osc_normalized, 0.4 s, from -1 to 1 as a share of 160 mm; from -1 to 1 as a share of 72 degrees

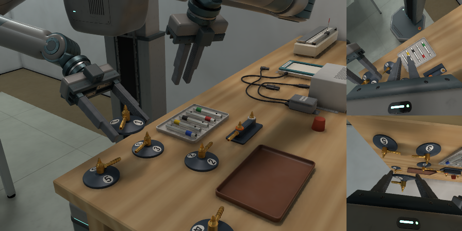R 509 455 99, 15 85 -50, -98 18 0, 79. L 320 481 156, -12 -35 -93, -86 50 -8, 21. Camera 1003 866 446, -76 -46 -45, -51 86 -1

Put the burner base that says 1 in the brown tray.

[0.001, -0.001, 0.000, 0.000, 0.000, 0.000, -0.08, 0.469, -0.077, 0.067, 0.098, -0.071, -0.185, 0.67]
